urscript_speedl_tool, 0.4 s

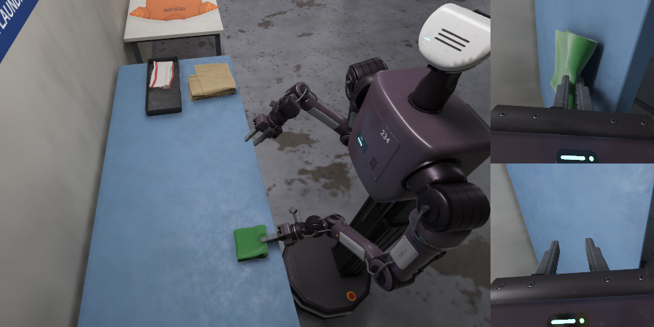R 26 841 754, -64 77 -8, 76 64 9, 39. L 78 1080 429, -92 38 -12, 38 93 5, 9. Base. Camera 1105, 0 80 60, 100 0 0

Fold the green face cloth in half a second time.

speedl(in_tool([0.000, 0.000, 0.000, 0.00, 0.00, 0.00]), a=5) # right
rq_move(165) # right
speedl(in_tool([-0.001, 0.012, -0.020, 0.37, 0.01, -0.01]), a=5) # left
rq_move(252) # left
set_base([0.000, 0.000, 0.000])
